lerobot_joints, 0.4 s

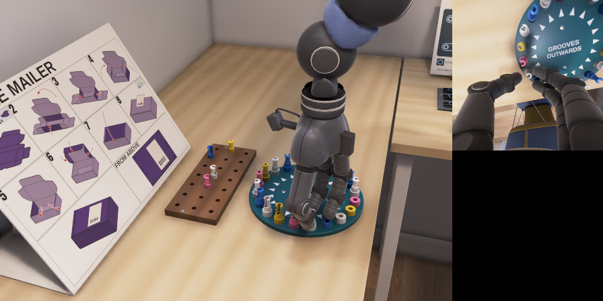R joints 144 23 -125 125 -53 33 -64, 580 -55 47, 0 2 -100, -30 -95 -2, 21, tips 0 -23 176, 15 21 178, -15 21 178. Torso joints 313. Base. Camera 477 541 538, 33 -78 -53, -93 -36 -5
{"j1.pos": 143.6, "j2.pos": 23.3, "j3.pos": -125.0, "j4.pos": 125.4, "j5.pos": -52.6, "j6.pos": 33.4, "j7.pos": -64.4, "grip.pos": 14, "thumb_x.pos": 0.0, "thumb_y.pos": -22.6, "thumb_z.pos": 176.1, "index_x.pos": 15.2, "index_y.pos": 20.9, "index_z.pos": 178.1, "middle_x.pos": -15.2, "middle_y.pos": 20.5, "middle_z.pos": 177.9, "t1.pos": 312.6, "forward.pos": 0.0, "left.pos": 0.0, "turn_left.pos": 0.0}

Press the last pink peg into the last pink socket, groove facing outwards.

{"j1.pos": 145.2, "j2.pos": 23.3, "j3.pos": -124.9, "j4.pos": 123.3, "j5.pos": -53.8, "j6.pos": 36.3, "j7.pos": -62.8, "grip.pos": 13, "thumb_x.pos": 0.0, "thumb_y.pos": -22.7, "thumb_z.pos": 176.1, "index_x.pos": 15.2, "index_y.pos": 20.6, "index_z.pos": 178.3, "middle_x.pos": -15.2, "middle_y.pos": 20.5, "middle_z.pos": 178.4, "t1.pos": 312.4, "forward.pos": -0.1, "left.pos": 0.0, "turn_left.pos": 0.0}
